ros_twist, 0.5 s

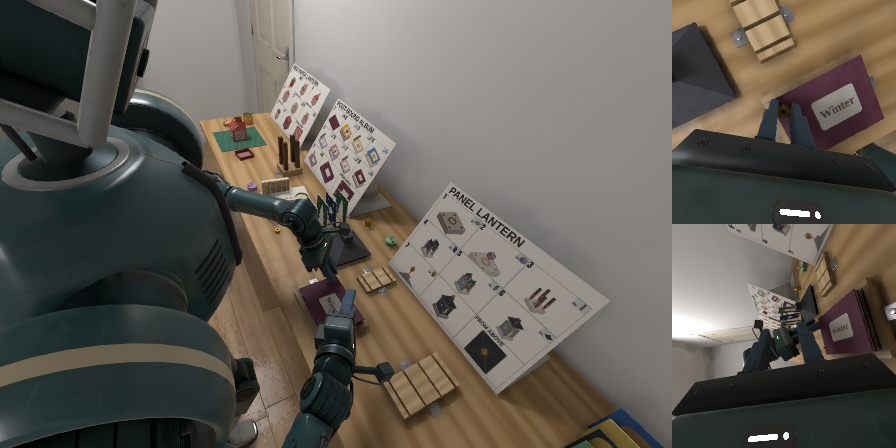R 360 -7 169, 56 81 -19, 3 -25 -97, 36. L 387 163 57, 36 -22 -91, -53 -85 -1, 17. Base. Camera 164 -336 714, 31 69 -66, 93 -35 7

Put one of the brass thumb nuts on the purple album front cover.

right_twist: {linear: {x: 0.000, y: 0.000, z: 0.000}, angular: {x: 0.00, y: 0.00, z: 0.00}}
right_gripper: {position: 0.036}
left_twist: {linear: {x: -0.001, y: 0.000, z: -0.006}, angular: {x: 0.00, y: 0.00, z: 0.00}}
left_gripper: {position: 0.031}
cmd_vel: {linear: {x: 0.000, y: 0.000}, angular: {z: 0.000}}
